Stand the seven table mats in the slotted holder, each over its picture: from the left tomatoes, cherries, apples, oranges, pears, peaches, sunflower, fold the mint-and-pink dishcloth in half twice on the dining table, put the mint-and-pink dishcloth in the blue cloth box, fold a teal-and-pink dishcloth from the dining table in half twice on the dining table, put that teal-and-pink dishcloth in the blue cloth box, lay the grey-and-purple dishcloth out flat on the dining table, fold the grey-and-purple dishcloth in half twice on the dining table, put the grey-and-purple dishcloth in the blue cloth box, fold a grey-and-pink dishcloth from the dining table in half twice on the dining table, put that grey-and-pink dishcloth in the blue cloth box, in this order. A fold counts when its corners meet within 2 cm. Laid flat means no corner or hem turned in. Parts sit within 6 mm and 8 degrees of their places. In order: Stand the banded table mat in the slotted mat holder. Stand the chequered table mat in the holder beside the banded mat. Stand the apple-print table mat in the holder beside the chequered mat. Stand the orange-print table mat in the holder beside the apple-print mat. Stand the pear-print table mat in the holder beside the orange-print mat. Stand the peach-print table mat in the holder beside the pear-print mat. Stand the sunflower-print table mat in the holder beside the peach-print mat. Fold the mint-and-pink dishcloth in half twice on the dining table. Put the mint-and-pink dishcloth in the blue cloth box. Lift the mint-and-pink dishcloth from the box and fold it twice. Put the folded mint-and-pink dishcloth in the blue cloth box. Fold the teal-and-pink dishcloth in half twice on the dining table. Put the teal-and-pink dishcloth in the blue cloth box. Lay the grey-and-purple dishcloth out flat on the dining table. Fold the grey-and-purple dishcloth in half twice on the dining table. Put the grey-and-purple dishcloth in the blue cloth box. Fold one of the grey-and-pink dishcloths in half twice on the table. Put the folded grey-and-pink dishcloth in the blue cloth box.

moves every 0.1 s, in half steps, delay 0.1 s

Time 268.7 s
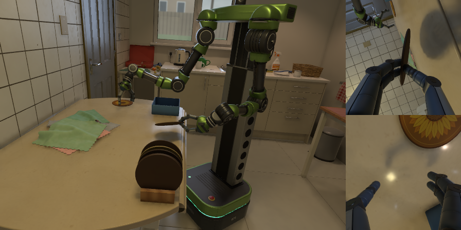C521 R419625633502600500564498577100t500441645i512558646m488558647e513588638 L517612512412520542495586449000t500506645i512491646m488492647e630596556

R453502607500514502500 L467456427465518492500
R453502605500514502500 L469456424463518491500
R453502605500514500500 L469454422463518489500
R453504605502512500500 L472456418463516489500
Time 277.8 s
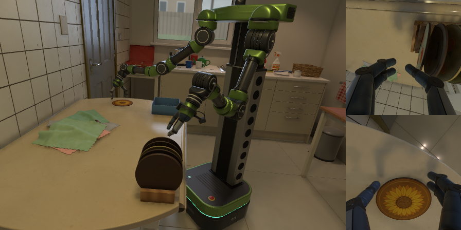C521 R396634682502600501580498560100t500441645i512558646m488558647e489565661 L503594445452586519487515402018t500512646i512477646m488477647e583587507

R504508498 L491550555517498512500i500497500
R504514497 L490568579524498517500
R504514497 L493570590528496520500m500498500
R504512497 L497568594530494520500i500499500
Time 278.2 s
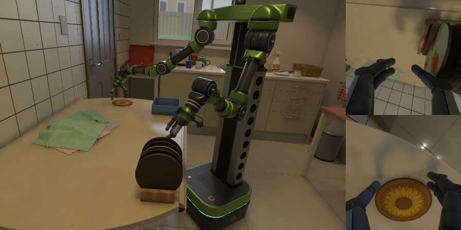C521 R396636682502600501580498561100t500441645i512558646m488558647e489565661 L501602455446580527487524404035t500527646i512474647m488474647e589592514

R505508495 L500568597532494520500
R505506495 L504564599532492520500
R505506495 L510560600534490520500
R507504495 L514554602536490518500
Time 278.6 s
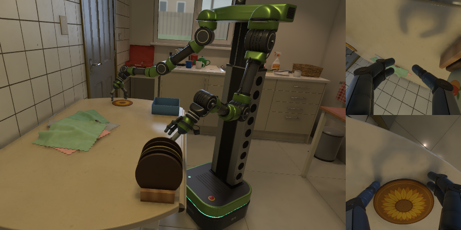C521 R396638681502600501580498560100t500441645i512558646m488558647e489565660 L501614472436567538487539409036t500527646i512474647m488474647e599596526

R507502493 L518552603536488518500
R507500491 L522546599538488517500
R510500487 L527542596538486515500
R517498474500498500500 L529536590538486515500
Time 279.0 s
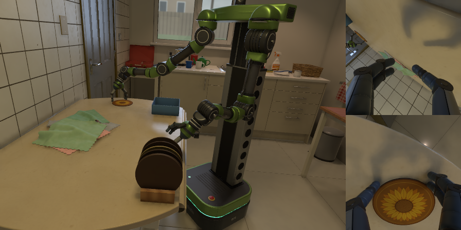C521 R397639680501600501580499560100t500441645i512558646m488558647e490567660 L503622490427551546488557419036t500527646i512474647m488474647e610598537

R523498460 L534532589537484513500
R529498447 L538528583537484513500
R531498441 L541524579537482511500
R534498440500498500500 L541520576539482511500
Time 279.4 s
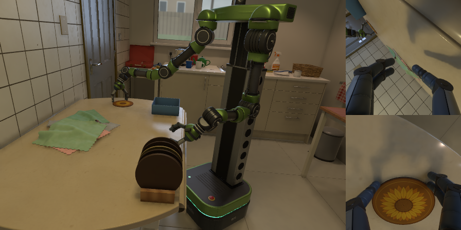C521 R400639674501600501579499561100t500441645i512558646m488558646e496574655 L509627505419535548491573432036t500527646i512474647m488474647e622598548

R532498437 L544516572539480509500
R532498437500498500500 L546514566537480509500
R532498435 L549512562537480507500
R534498438500498500500 L551510559535480506500
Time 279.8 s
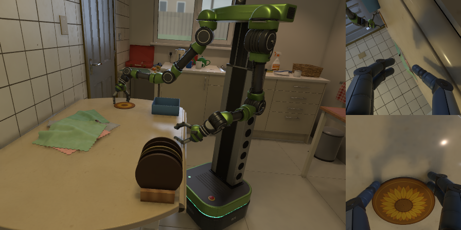C521 R406639663501600501579499562100t500441645i512558646m488558646e503581649 L516630517413520544494586449036t500527646i512474647m488474647e634595557

R532500435 L554510555536480504500
R532500437 L556508549536478504500
R532500437500498500500 L557506545536476502500
R534498438 L559504541536476502500
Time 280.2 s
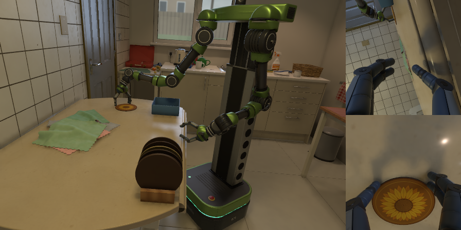C521 R411639651501600501578499563100t500441645i512558646m488558646e509586644 L526631527406508534497596470036t500527646i512474647m488474647e645589564

R534498436 L560504539536476502500
R534498436500498500500 L560508536536476502500
R532498437 L554516533534476500500
R532500437 L537536527528482499500
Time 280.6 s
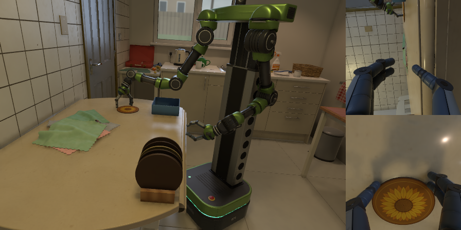C521 R416639641501600501577499563100t500441645i512558646m488558646e515589639 L534632533403502523499599489036t500527646i512474647m488474647e655583570

R532500437500498500500 L518552520518488500500
R532498435 L501554510510494501500
R534500438 L496542503
R534498438500496500500 L496524500
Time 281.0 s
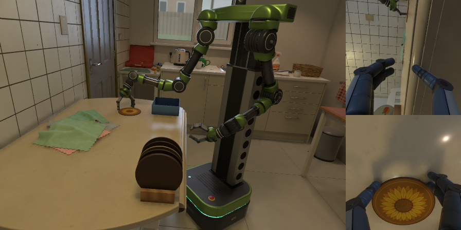C521 R421639631501600501577499564100t500441645i512558646m488558646e521592636 L537640536401500516500600500036t500527646i512474647m488474647e657583566

R536500438
R536498440500494500500
R538500440498494500500
R540500438500492500500
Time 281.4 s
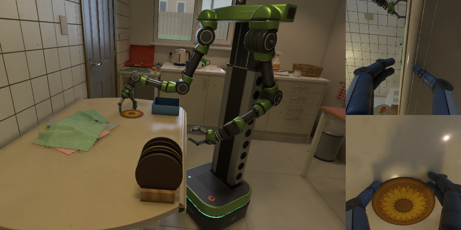C521 R427639620500600501575499566100t500441645i512558646m488558646e526594633 L537642536401500515500600500036t500527646i512474647m488474647e657583566

R539500440500492498500
R529498457
hold
R507500493498498500500
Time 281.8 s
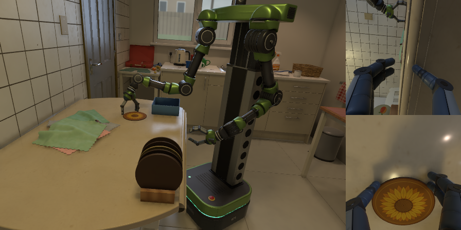C521 R432639611501600501573498569101t500441645i512558646m488558646e530595631 L537642536401500516500600500036t500527646i512474647m488474647e657583566

R502500500
hold
hold
R515498480500496500500
